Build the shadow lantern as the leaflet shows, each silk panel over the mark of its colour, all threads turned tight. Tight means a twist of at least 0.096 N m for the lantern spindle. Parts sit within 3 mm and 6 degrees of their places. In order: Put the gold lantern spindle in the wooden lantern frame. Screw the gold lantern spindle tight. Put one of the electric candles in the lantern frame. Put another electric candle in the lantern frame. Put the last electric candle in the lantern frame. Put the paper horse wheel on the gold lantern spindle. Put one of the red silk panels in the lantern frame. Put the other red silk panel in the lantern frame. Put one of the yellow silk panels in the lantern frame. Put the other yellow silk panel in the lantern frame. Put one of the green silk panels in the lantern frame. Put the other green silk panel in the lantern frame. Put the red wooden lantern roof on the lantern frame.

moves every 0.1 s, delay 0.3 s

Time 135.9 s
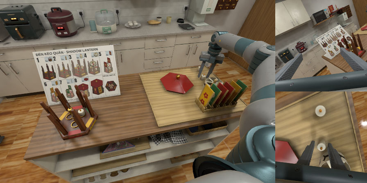C544 R614638426498600493595500470027e615559347 L347572268523507597592531475128e378630171 E472545

R500499499500500500495
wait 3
R500491499
R499482498e502490498
R492468495500499500500
R483458490500497500500
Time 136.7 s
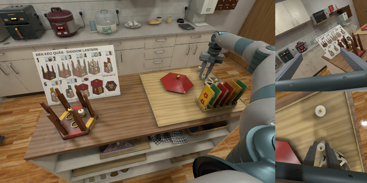C544 R614638426498600493595500470027e615558347 L347572269523507597592531475128e378630171 E472545

R468455483500495500500
R454458476500494501500
R443466471500494501500
R437474468499494501500
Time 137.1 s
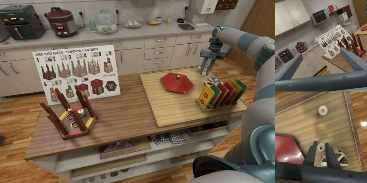C544 R609627424498600493596500472027e618553344 L347572268523507597592531476128e378630171 E472545

R434480466499494501500
R432483465499495501500
R432484465499495501500e496494503
R431485465499495501500e492493507
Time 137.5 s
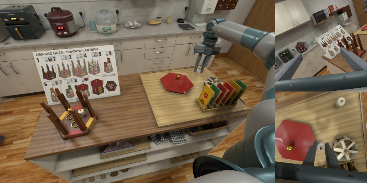C544 R591618416499600494598500479027e623551340 L347572269524507597592531475128e378630171 E472545

R431485465499495501500
R431485465499495501500
R431486465499495500500
R431486465499494500500
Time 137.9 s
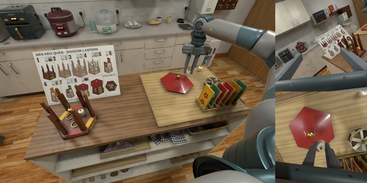C544 R570614405499600494599500484027e622549341 L347572269523507597592531476128e378630171 E472545

R432485465499494501500
R432485465499494501500e471491521
R432485465499495501500
R432485465499495500500
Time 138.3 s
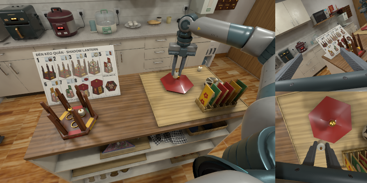C544 R549609395500600493599499490027e616548346 L347572269523507597592531476128e378630171 E472545

R433486465499495500500
R433486465500495500500
R433486465500495501500e453488523
R433485465500494501500
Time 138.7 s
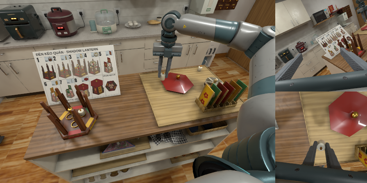C544 R528605384500600493600499495027e605545354 L347572269523507597592531476128e378630171 E472545

R433485466499494501500
R433485465499494501500
R433486466500495501500
R433486466500495500500
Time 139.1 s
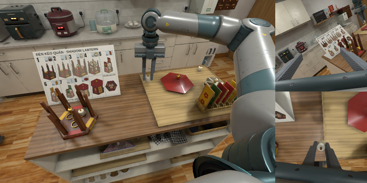C544 R507601374500600493600500501027e589541361 L347572268523507597592531476128e378630171 E472545

R433486466500495500500e433485512
R433485466500495500500
R433485465500495501500
R434485465500495501500
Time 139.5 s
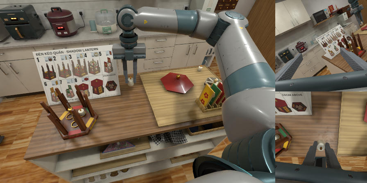C544 R486596363501600493600499507027e569537366 L347572268523507597592531476128e379630171 E472545

R434486465500495501500
R434485466500495501500
R434486466500494501500
R434486466500494501500
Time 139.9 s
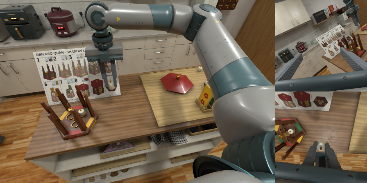C544 R464592353502600493599499512027e548533367 L347572268523507597592531476128e379630171 E472545

R434487466500494501500
R434490466500495501500
R438497468500495501500
R445506472500495501500
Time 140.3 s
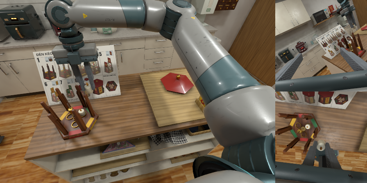C544 R443588342502600493598499519027e525529363 L348572268523507597592531476128e379630171 E472545

R461513479500495501500
R477517487500496501500
R490513494
hold
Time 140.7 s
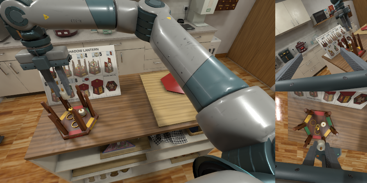C544 R425589333503600493597499524027e507530357 L348572269523507597592531476128e380630171 E472545

hold
hold
R501500499
hold
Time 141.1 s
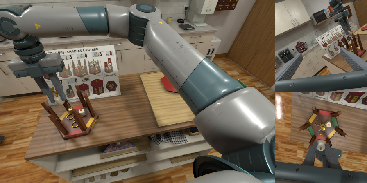C544 R422592332502600493597500526027e504532356 L348572269523507597592531476128e379630171 E472545

hold
hold
R503499500
hold
R503499500
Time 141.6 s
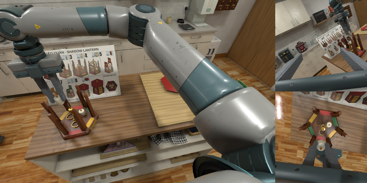C544 R422593332502600493597500526027e504532356 L348572268523507597592531476128e379630171 E472545

hold
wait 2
R503505500
R503512500
R503524500
